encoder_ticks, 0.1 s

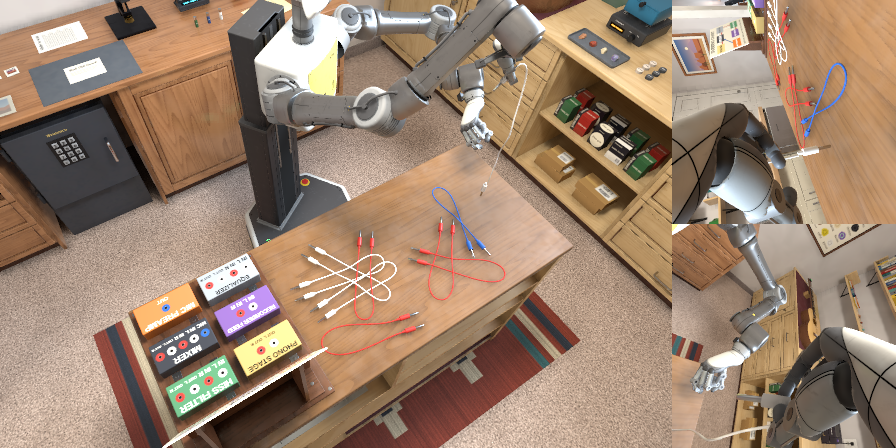R joints 108 42 -37 54 117 -103 -67, 670 -87 532, 37 19 -91, -47 88 0, 1, tips 18 38 122, 20 61 124, 7 49 67, -11 46 60. L joints 62 57 -62 118 60 -31 -44, 681 61 148, 79 -25 -56, 30 95 0, 12, tips 16 -31 122, 18 -71 123, 7 -47 80, -11 -44 71. Torso joints 674. Base. Camera 658 -1136 1288, -21 51 -83, 91 41 2
3279,2521,1632,2666,3374,873,1285,1,18,38,122,20,61,124,7,49,67,-11,46,60,2753,2695,1346,3390,2726,1700,1542,12,16,-31,122,18,-71,123,7,-47,80,-11,-44,71,674,0,0,2048

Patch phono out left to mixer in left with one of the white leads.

3227,2548,1663,2756,3356,958,1236,0,18,51,118,21,49,117,7,49,68,-11,46,60,2795,2695,1290,3379,2872,1759,1395,12,16,-31,122,18,-71,124,6,-47,80,-11,-43,71,673,0,0,2048
